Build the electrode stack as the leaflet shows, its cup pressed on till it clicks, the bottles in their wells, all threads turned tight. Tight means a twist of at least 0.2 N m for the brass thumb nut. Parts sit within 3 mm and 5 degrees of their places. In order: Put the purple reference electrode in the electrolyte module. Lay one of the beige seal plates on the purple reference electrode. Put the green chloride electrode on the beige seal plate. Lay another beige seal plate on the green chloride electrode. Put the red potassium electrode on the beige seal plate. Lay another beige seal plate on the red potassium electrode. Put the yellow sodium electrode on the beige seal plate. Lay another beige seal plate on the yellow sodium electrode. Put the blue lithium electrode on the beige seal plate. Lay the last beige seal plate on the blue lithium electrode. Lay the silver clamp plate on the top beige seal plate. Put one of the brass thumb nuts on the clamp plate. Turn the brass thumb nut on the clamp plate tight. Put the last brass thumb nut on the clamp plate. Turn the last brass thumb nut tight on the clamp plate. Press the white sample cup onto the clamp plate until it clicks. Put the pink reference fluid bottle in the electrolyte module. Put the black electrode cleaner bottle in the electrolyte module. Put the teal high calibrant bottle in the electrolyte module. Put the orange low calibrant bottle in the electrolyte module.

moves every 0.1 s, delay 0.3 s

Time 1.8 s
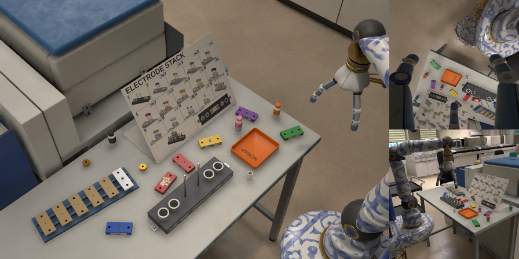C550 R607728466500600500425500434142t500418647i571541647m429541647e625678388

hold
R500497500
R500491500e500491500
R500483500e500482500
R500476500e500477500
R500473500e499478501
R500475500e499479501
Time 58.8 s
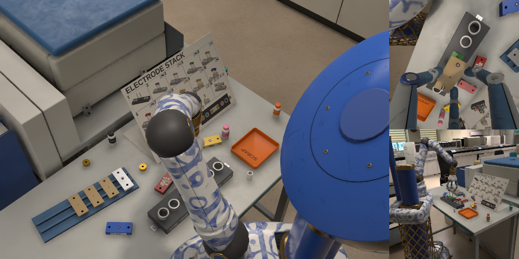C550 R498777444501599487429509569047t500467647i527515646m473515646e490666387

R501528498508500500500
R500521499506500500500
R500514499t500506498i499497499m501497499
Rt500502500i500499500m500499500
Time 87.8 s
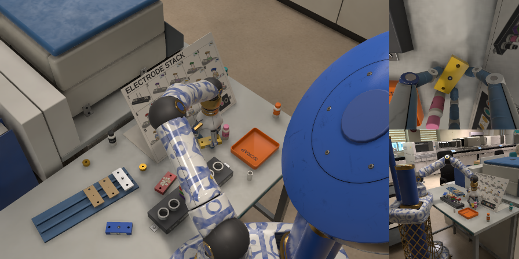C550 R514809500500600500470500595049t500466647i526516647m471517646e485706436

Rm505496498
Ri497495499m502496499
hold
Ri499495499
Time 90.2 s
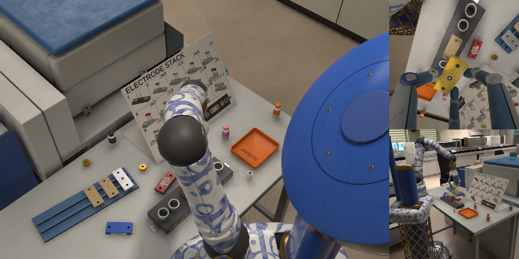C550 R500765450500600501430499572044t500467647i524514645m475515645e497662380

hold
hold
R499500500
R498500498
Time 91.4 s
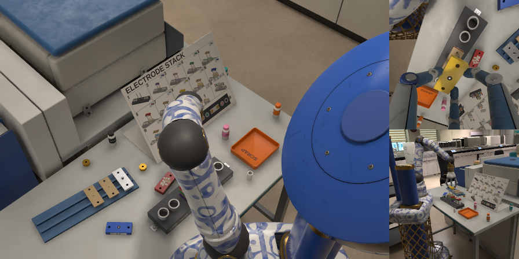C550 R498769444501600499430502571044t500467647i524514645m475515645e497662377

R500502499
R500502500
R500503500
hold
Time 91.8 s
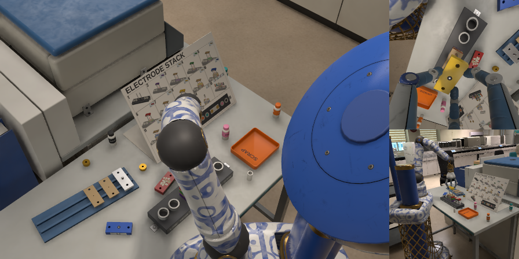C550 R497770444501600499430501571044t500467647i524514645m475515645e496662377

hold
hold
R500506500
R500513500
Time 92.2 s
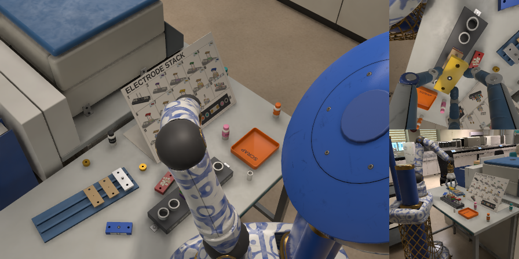C550 R497771444501600499430501571044t500467647i524514645m475515645e496662378

R500524500
R500532500
R501529500
R501519500500501500500t500506499i500497500m500496500
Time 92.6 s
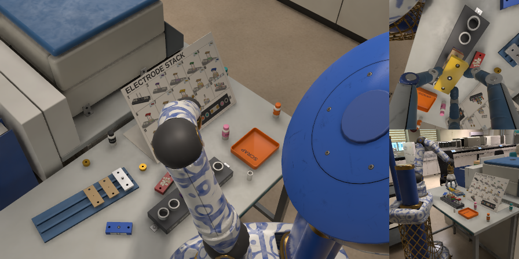C550 R497775444501600499429502571044t500467647i524514645m475515645e494663379

R501509499t500502500i500499500m500499500
Rt500499500i501500500m499500500
Ri501501500m499501500
R500499500t500498500i502501500m498501500
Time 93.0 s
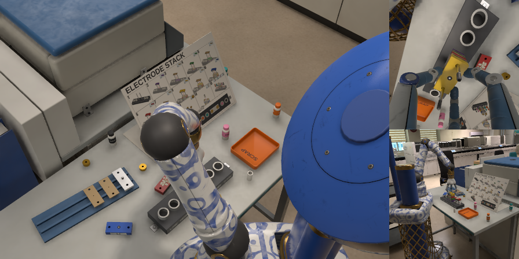C550 R498786444501600498430502571044t500467647i524515646m475515646e488667386

Rt500498500i503501500m497501500
Rt500497500i503501500m496501500
Rt500499500i503501500
Ri504502500m497501500
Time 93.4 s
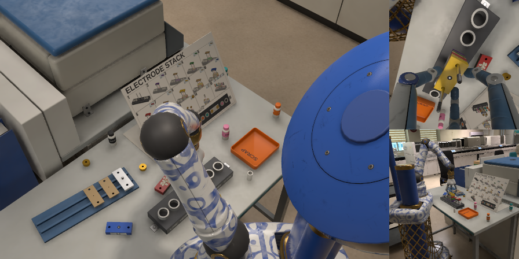C550 R498786444501600499430502571048t500465647i525516646m474517646e487667387

Ri504502501m498501501
Rm498501501
hold
Ri501500500
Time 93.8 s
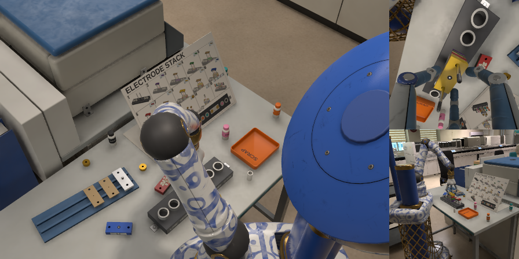C550 R498786444501600499430502571054t500463647i529518646m470518646e487667387

Ri501500500
hold
R500498500t500499500i502500500m499500500
R500486500
R499472500
R498461500e520488475
R493456500500498500500e523488474
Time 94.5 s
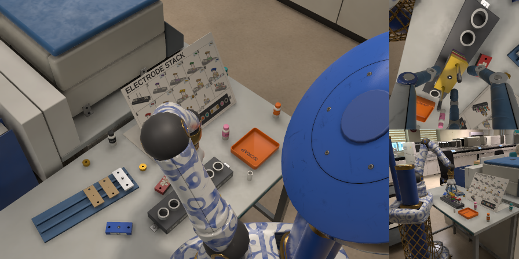C550 R498785444501600499430502572058t500463647i532519647m468519647e488667386

R476463498500489499500
R458474497500479500500
R446487497499474500500
R443497497499472500500
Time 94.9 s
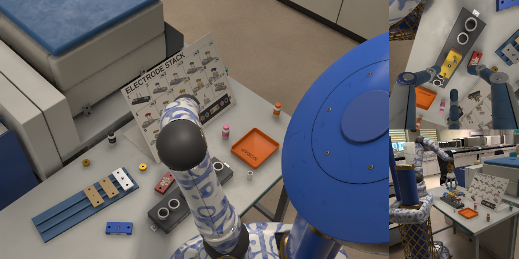C550 R495769444501600499428501570059t500462647i533519647m468519647e496662377

R442506496500472501500
R443513495500472501500e468513502
R445518496500472501500e465516504
R445522496500472501500e466517506
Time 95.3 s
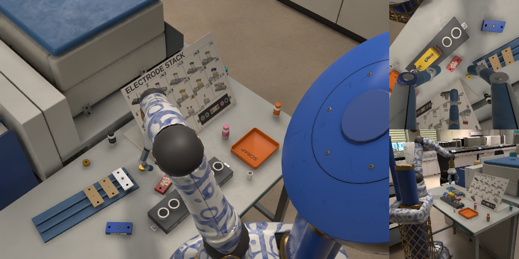C550 R474765442502600499408502539059t500462647i533519647m468519647e495662374

R446524496500472502500e469518508
R447525496500472502500e470520509
R447526497500472502500e470522509
R447527497500472502500
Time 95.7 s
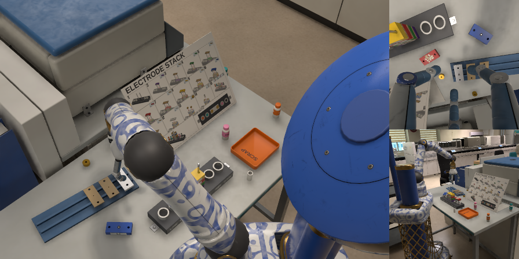C550 R450772440502600500400502500059t500462647i533519647m468519647e480668375

R449529497500472502500
R453530497500474501500
R465528497500482501500
R479524498500490502500
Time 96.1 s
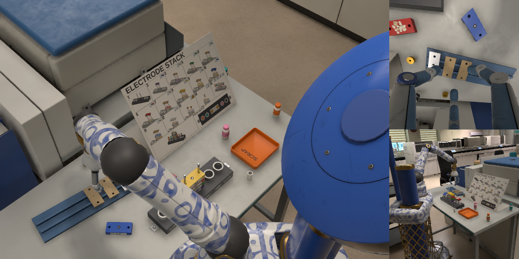C550 R429783438501600500408501461059t500462647i533519647m468519647e467678379

R491515499
hold
hold
hold
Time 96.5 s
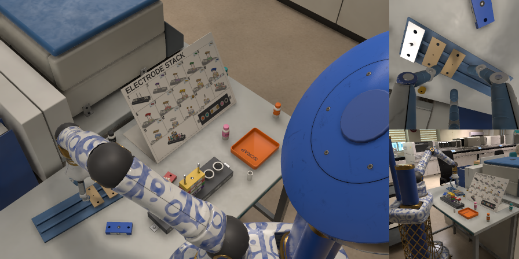C550 R416794437501600500419500441059t500462647i533519647m468519647e459687383

R501511497
R502523495
R501526496
R500521498
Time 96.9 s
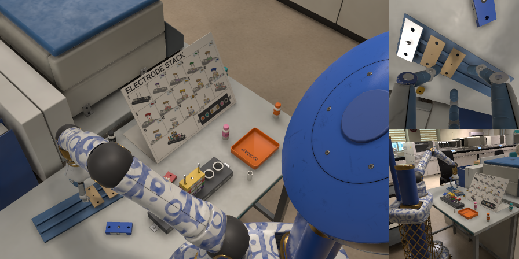C550 R416795437500600500419500441059t500462647i533519647m468519647e458688384

R500515499e493509499
R501511500e494507498
R500506500e498504499
Re500501501
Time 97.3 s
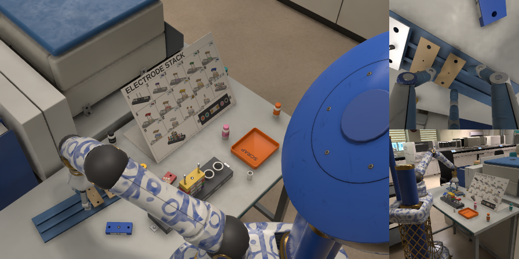C550 R416805436500600500419500441059t500462647i533519647m468519647e456691385

hold
Rt500504500i497499500m503499500
Rt500506500i495498500m504497500
Rt500506500m504497500
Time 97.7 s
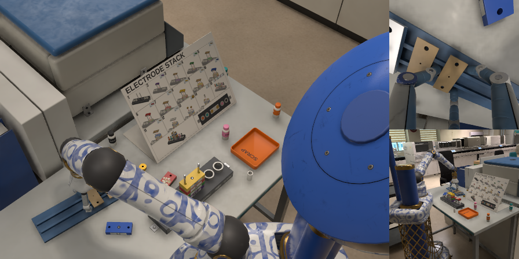C550 R416807436500600500419500441059t500462647i533519647m468519647e454694385

Rt500506500i496498500m504497500
Rt500501499i496497500m501500500
Ri496497500
Ri495496500
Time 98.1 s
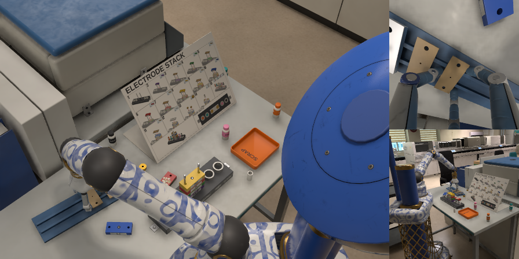C550 R416807436500600500419500441051t500467647i529517647m471517647e454693385

Rt500505499i498498499m504497499
Rt500507499i495497498m507495498
hold
Ri495496498m504496499
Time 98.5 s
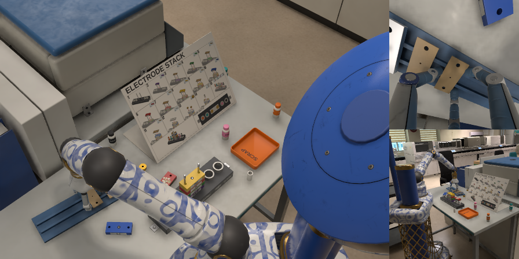C550 R416807436500600500419500441049t500467647i527516647m471517647e454693385

hold
Rm504496498
R500499500
R500497500
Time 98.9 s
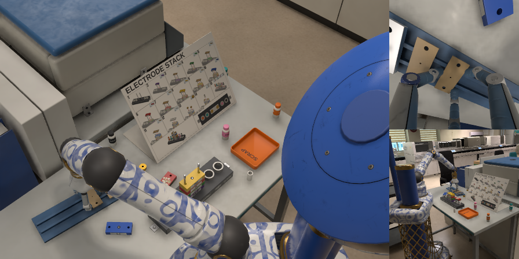C550 R416807436500600500419500441047t500468647i526516647m473516647e454693385

R501494500
R503486500
R508477501500501499500t500506498i499496499m502495499
R521470503500509500500
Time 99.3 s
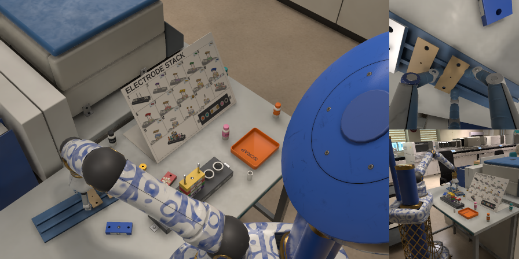C550 R416806436500600500419500441045t500468647i525516646m474516646e454693385

R534468505500518500500
R542468505500523500500
R545469505500525499500
R546471506500525499500
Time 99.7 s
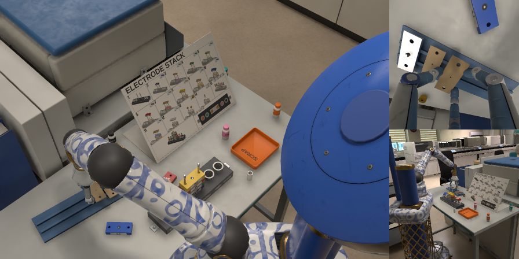C550 R422796437499600500415500448045t500468647i524515646m474516646e459687383

R546471507499524499500e524480491
R545471508499524499500m501495499
R545471507500525499500
R546472508500525499500
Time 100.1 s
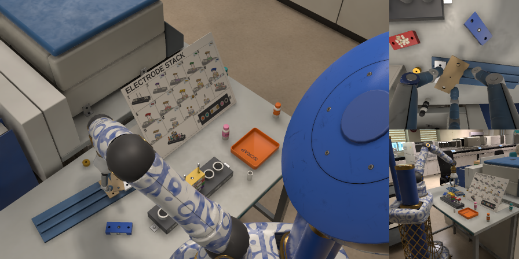C550 R441784439499600501402499481045t500467647i525515646m474516646e470676380

R547473508500524499500
R548476507499524499500e525488495
R550480506499524499500i500496499
R552488505500524499500
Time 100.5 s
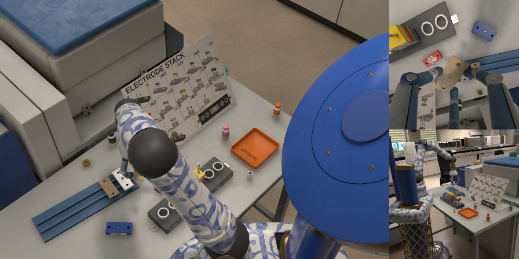C550 R460772443499600500401499516045t500467647i525515646m474515646e482668377

R553495505500525498500
R552504504500524498500
R549510502500523499500e502500506
R537515501500516499500e495502508
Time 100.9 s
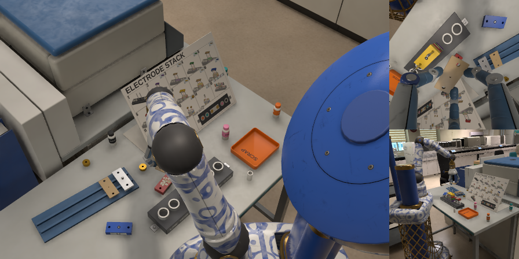C550 R481765445499600500412499548045t500467647i525515646m474515646e494662375

R521516501500508499500
R509511501
hold
hold
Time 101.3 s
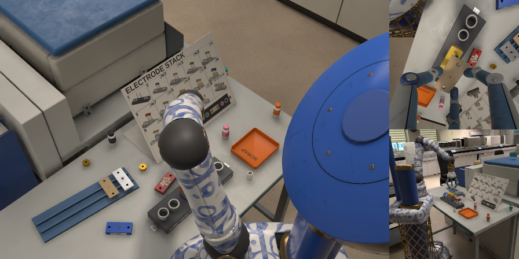C550 R499769446499600500429500570045t500467647i525515646m474515646e497662378

hold
R499500500
R498500498
R497500497500500499500
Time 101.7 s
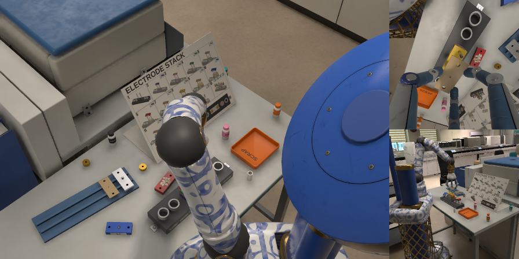C550 R500771446500600500429500571045t500467647i525515646m474515646e496662379

R496500497499500499500
R496501497
R497502497
R497502496
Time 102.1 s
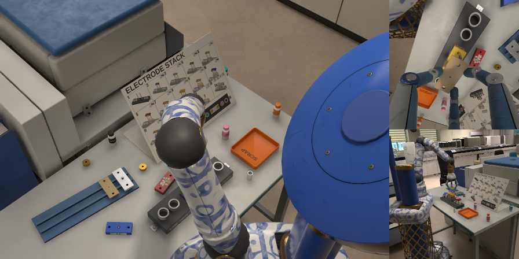C550 R499771445501600500429501571045t500467647i525515646m474515646e496662379

R498502498
R499502499
R500502500
R500502500
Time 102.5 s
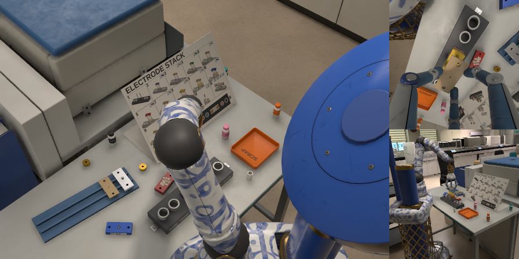C550 R498772444501600499429501571045t500467647i525515646m474515646e495662378

R500502500500501499500
R500502500
R500501500500500500500
hold
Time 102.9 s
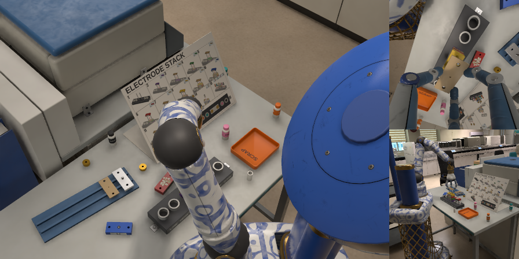C550 R498773444501600499430501571045t500467647i525515646m474515646e494663379

hold
hold
R500502502493500500500
R500506503487500500500
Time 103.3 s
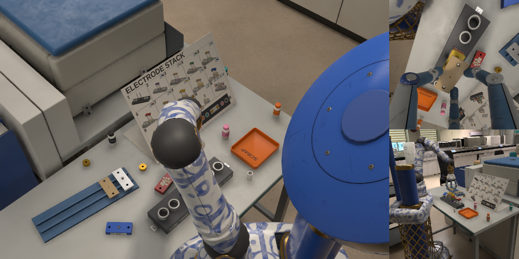C550 R498774444501600499430502571045t500467647i525515646m474515646e494663379

R499513503489500500500
R500517500497500500500
R501517498505500500500t500508498i500497500m501496500
R500515497510500500500
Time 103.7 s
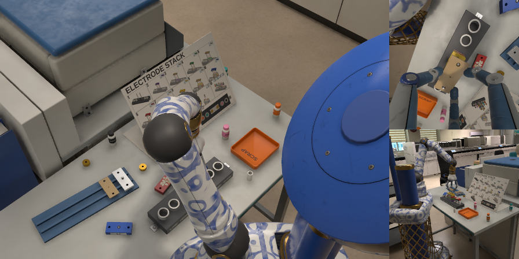C550 R498776444502599488430510571045t500467647i525515646m474515646e489666384

R500512498510500500500
R500509499506500500500t500506498i500498500m501497499
R500506500t500502500i500499500m500499500
R500502500501500500500t500499500i501500500m499500500
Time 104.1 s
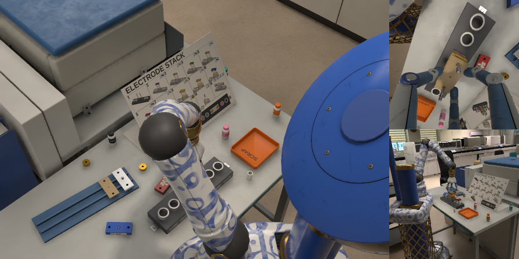C550 R498783444502600495430505571046t500467647i525515646m474515646e487667387

Rt500498500
Rt500498500i502501500m498501500
Rt500498500i503501500m497501500
Rt500497500i504502500m496502500
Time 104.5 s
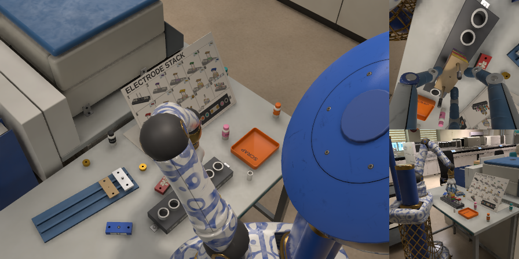C550 R498785444502600499430502571048t500466647i526515646m473516646e487667386

Rt500498500i504502500
Rm498501500
Ri502501500
Rt500501499m499500500
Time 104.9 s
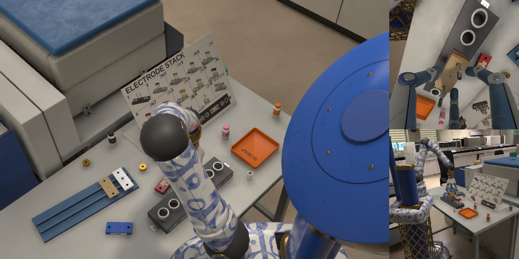C550 R498785444502600499430502571054t500463647i529517646m470518646e487667386

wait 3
R500487500t500496500i504502500m496502500
R499474500e512492483
R498464498m497502500e518489477
R493461496500501500500e522489474
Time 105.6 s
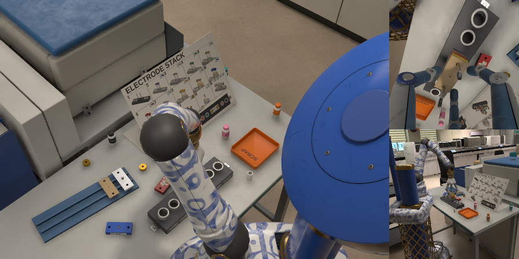C550 R498784444502600499430502571057t500463646i532518646m468518646e487667386

R479467487500507500500e514492470
R465479478500514500500e496499467
R456493473500517500500
R454504473500518500500
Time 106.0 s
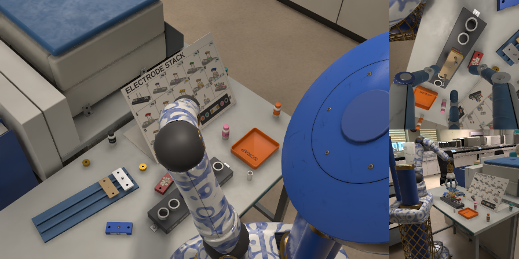C550 R496769443501600500431501572065t500460646i535520646m465520646e495662377

R455514475500519500500
R455521478500519501500
R456526480500518501500
R458528480500518501500e467522486
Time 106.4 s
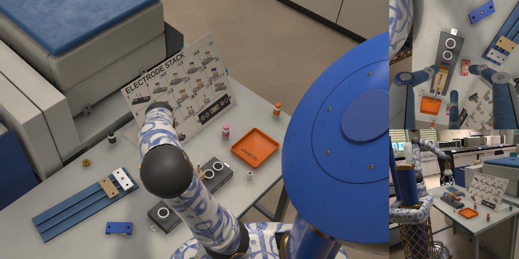C550 R478767432502600500451501587065t500460646i535520646m465520646e490664364

R459529479500518501500e468524484
R459530479500519502500e471525485
R461532480500518502500
R465532482500517501500
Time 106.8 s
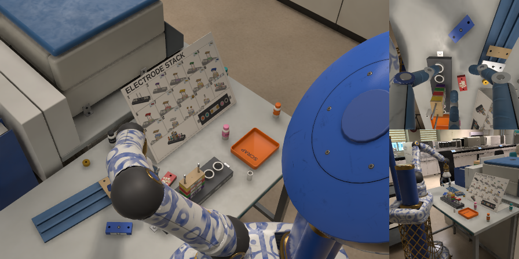C550 R460778423502600500475500597065t500460646i535520646m465520646e476672357

R475529487500512501500
R485523492
R493513497500502502500
hold
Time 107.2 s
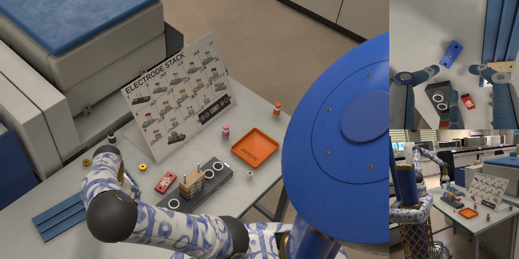C550 R445791415502600500499500600065t500459646i535520646m465520646e464683351

hold
hold
R501510498
R501519497
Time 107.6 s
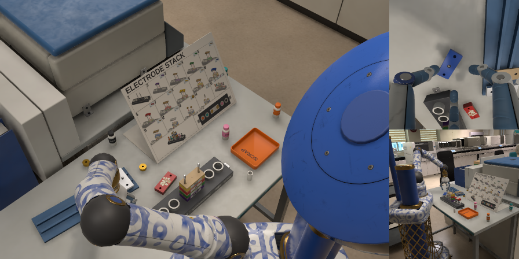C550 R442796414500600500502500600065t500459646i535520646m465520646e460686350

R501524498
R501524499e488513503
R501519499e489512502
R500513499e493508502
